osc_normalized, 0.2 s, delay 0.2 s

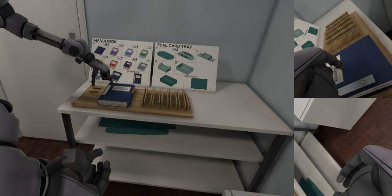R 274 -206 183, 37 90 -23, 26 -34 -91, 16, tips 15 31 124, 22 62 125, 5 62 125, -12 63 122, -31 63 109. L 281 407 92, 0 0 -100, -99 14 0, 61, tips 15 4 125, 25 -100 126, 5 -44 74, -11 -40 66, -27 -37 59. Base. Camera 297 -485 491, 23 85 -48, 97 -23 5

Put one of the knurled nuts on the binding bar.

[0.000, 0.000, 0.000, 0.000, 0.000, 0.000, 0.67, 0.000, 0.000, 0.000, 0.000, 0.000, 0.000, 0.000, 0.000, 0.000, 0.000, 0.000, 0.000, 0.000, 0.000, 0.000, -0.251, -0.081, -0.029, 0.006, 0.008, 0.535, 0.22, 0.001, -0.040, -0.053, -0.004, 0.043, -0.047, 0.000, 0.000, 0.000, 0.000, 0.000, 0.000, 0.000, 0.000, 0.000, 0.000, 0.000, 0.000]
